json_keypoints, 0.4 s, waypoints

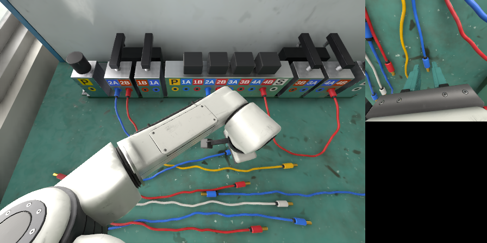R 608 30 46, 3 -14 -99, 97 24 0, 30. Base. Head 0 67. Camera 500 195 543, 39 0 -92, 0 -100 0
{"arm": {"points": [604.3, 46.9, 164.9, 583.7, 24.3, 46.2, 632.6, 36.5, 46.1]}, "base": [0.0, 0.0, 0.000], "head": [-0.001, 1.171]}

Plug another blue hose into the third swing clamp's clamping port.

{"arm": {"points": [604.7, 47.9, 134.7, 583.8, 25.2, 16.1, 632.8, 37.3, 15.8]}, "base": [-0.2, 0.0, 0.000], "head": [-0.005, 1.167]}
